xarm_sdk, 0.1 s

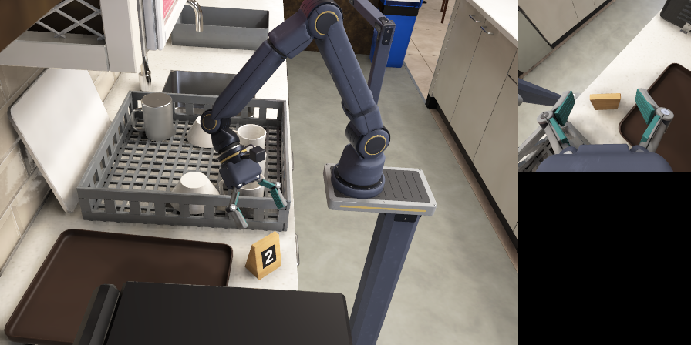R 344 208 141, -50 55 -67, 74 67 0, 96. Camera 372 943 806, -1 -80 -60, -100 -2 5
arm.set_servo_cartesian([343.7, 208.0, 140.6, -179.8, -48.3, 132.0])
arm.set_gripper_position(850)

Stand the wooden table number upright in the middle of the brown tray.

arm.set_servo_cartesian([342.7, 208.4, 133.6, -179.8, -48.2, 132.0])
